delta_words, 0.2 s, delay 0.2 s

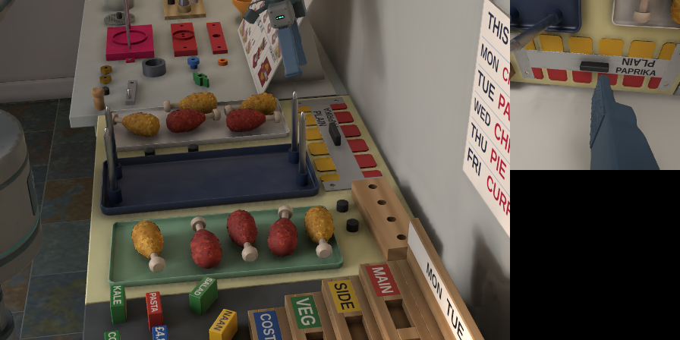R 78 714 1639, 27 96 -5, 12 2 99, 84. Camera 912, -1 52 86, 100 2 0

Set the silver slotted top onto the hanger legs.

R right 69 down 95 away 28 tipaway 1 ccw 13 tipleft 1
